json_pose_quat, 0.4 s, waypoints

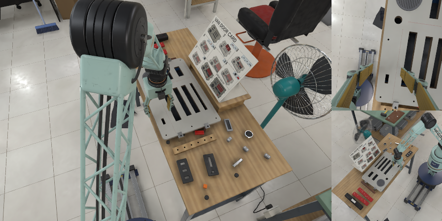R 603 -378 94, 0 0 -100, 0 -100 0, 107. Base. Camera -19 -177 1036, 53 -21 -82, -36 -93 0
{"arm": {"position": [0.603, -0.378, 0.094], "rotation": [0.001, 1.000, -0.002, 0.000], "gripper": 0.107}, "base": [0.000, 0.000, 0.000]}

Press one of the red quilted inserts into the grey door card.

{"arm": {"position": [0.602, -0.378, 0.094]}, "base": [0.071, 0.000, -0.001]}
